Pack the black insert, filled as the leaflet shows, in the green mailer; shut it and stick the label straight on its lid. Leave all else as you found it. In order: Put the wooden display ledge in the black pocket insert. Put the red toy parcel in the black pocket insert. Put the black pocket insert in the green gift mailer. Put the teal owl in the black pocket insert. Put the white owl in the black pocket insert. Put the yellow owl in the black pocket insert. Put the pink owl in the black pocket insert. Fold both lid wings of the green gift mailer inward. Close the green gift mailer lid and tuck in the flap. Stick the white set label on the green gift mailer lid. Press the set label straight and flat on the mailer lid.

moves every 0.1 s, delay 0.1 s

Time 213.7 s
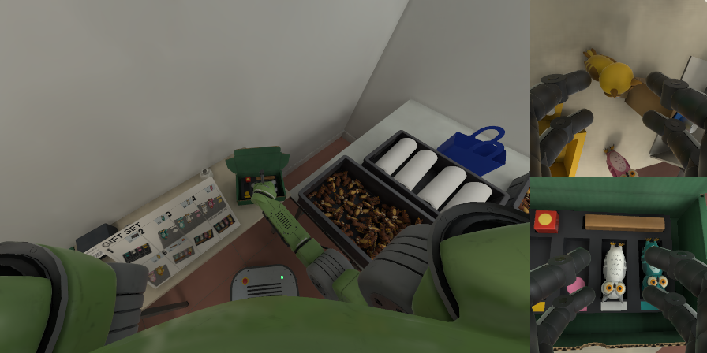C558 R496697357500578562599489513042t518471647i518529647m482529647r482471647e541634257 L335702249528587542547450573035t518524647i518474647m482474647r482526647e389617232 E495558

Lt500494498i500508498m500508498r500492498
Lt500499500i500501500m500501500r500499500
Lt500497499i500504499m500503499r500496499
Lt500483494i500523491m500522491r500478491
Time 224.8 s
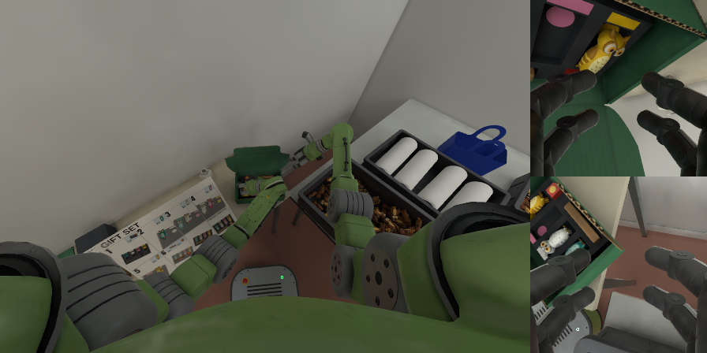C558 R533675382445582516556521580042t518471647i518529647m482529647r482471647e554617296 L472695357446572544422478441035t518525647i518474647m482475647r482525646e464635266 E495558

L497482501502495491500t500505500i500495499m500494500r500506500
L495463503504491483500t500506500
L491447506504490480500i500495500
L486441508502491482500
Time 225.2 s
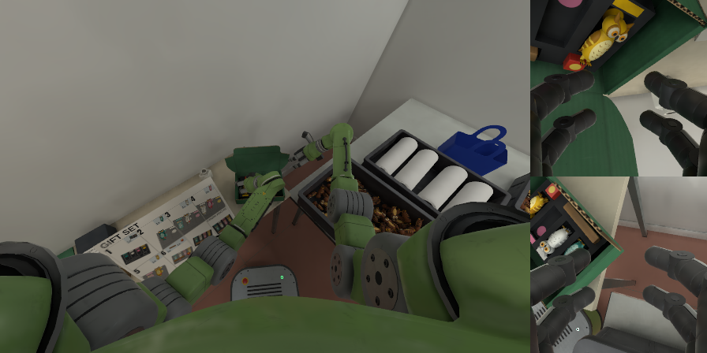C558 R533675382445582516556521580042t518471647i518529647m482529647r482471647e553617296 L471685358454578543425491435043t518530647i518471646m482471647r482529646e460633263 E495558

L480438510501492484500
L475440510501493485500
L467443508501493486500
L460448505501493487500
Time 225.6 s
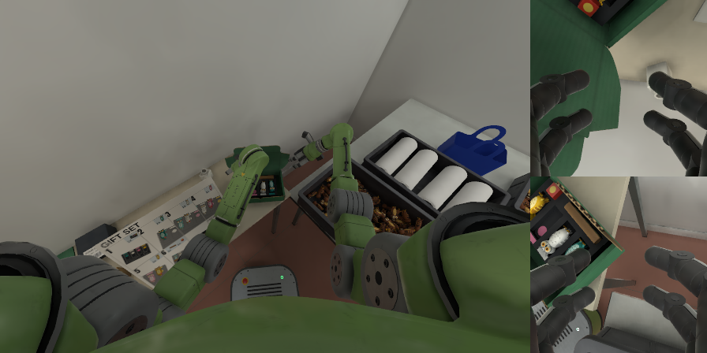C558 R533675382445582516556521580042t518471647i518529647m482529647r482471647e554617296 L463661362469586541432510427046t518531647i518469647m482469647r482531646e456626266 E495558

L452454501500494487500
L446461497499495487500
L441469492499495488500
L439477489499495489500
